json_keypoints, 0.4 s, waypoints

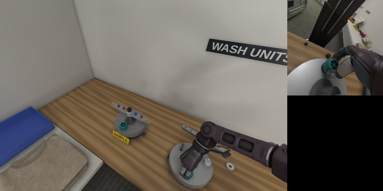R 409 -2 111, 0 0 -100, -93 35 0, 32, tips 13 15 105, 20 59 106, 5 60 105, -8 36 47, -18 35 43. Base. Camera 125 43 695, 66 40 -63, 52 -85 0
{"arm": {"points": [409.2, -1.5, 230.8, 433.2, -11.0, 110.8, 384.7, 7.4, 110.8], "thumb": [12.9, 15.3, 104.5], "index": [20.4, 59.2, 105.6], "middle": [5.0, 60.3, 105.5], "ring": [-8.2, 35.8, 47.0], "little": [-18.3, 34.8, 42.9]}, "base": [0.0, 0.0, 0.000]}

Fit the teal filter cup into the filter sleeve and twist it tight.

{"arm": {"points": [409.5, -2.0, 219.3, 426.5, -8.2, 99.2, 391.5, 5.1, 99.4], "thumb": [14.1, 37.9, 98.9], "index": [19.0, 48.7, 103.2], "middle": [4.7, 47.5, 101.3], "ring": [-8.2, 35.9, 46.7], "little": [-17.8, 34.0, 43.5]}}
